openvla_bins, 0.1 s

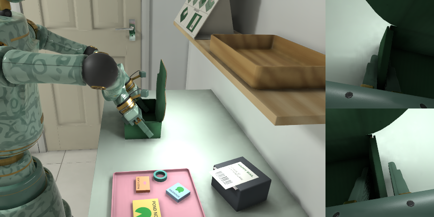R -51 89 1042, 60 75 26, 11 24 -96, 32. L -75 0 1236, 57 71 42, 11 44 -89, 9. Base. Camera 1366, 3 -90 -43

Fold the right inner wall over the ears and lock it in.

128 128 128 128 128 128 71 128 128 128 128 128 128 0 128 128 128
